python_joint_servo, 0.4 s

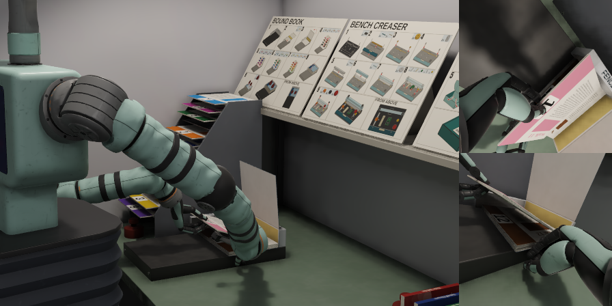R joints 54 19 -90 43 30 16 70, 547 -11 846, 3 58 -81, 89 35 29, 5, tips 13 30 105, 17 48 105, 3 48 105. L joints 18 12 -29 95 26 -80 -131, 517 112 929, 95 -18 -25, 25 -6 97, 0, tips 13 -34 104, 18 -44 104, 4 -45 104. Torso joints 390. Base. Camera -561 -1433 1507, 59 78 -20, 80 -60 0
right.servo_j([0.940, 0.332, -1.565, 0.744, 0.521, 0.276, 1.214])
right.gripper.move(0.005)
right.move_thumb(0.013, 0.030, 0.105)
right.move_index(0.017, 0.048, 0.105)
right.move_middle(0.003, 0.048, 0.105)
left.servo_j([0.315, 0.218, -0.509, 1.650, 0.448, -1.397, -2.288])
left.gripper.move(0.000)
left.move_thumb(0.013, -0.034, 0.104)
left.move_index(0.018, -0.044, 0.104)
left.move_middle(0.004, -0.045, 0.104)
torso.move(0.390)
base.move(0.000, 0.000, 0.000)

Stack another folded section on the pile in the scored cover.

right.servo_j([0.945, 0.324, -1.569, 0.741, 0.522, 0.274, 1.219])
right.gripper.move(0.011)
right.move_index(0.019, 0.059, 0.107)
right.move_middle(0.003, 0.049, 0.105)
left.servo_j([0.539, 0.221, -0.534, 1.352, 0.742, -1.550, -2.253])
left.move_thumb(0.016, -0.063, 0.087)
left.move_index(0.016, -0.029, 0.096)
left.move_middle(0.004, -0.038, 0.101)
